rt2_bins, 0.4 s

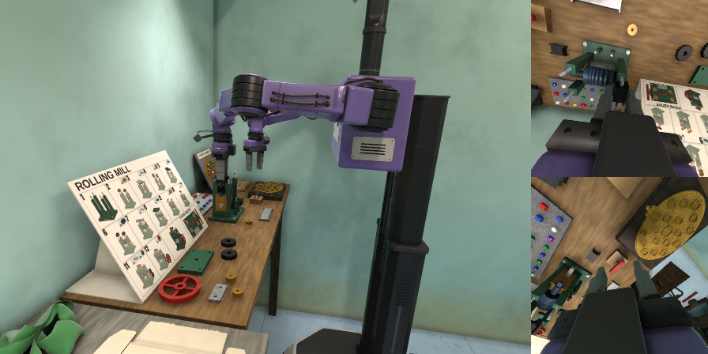R 442 -289 151, 1 0 -100, -62 -78 -1, 50. L 514 -33 171, 0 1 -100, 2 100 1, 26. Base. Camera 214 1000 452, 13 -96 -25, -99 -15 4

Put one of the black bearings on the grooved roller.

0 128 128 128 128 128 128 121 128 129 123 128 128 128 221 128 128 128
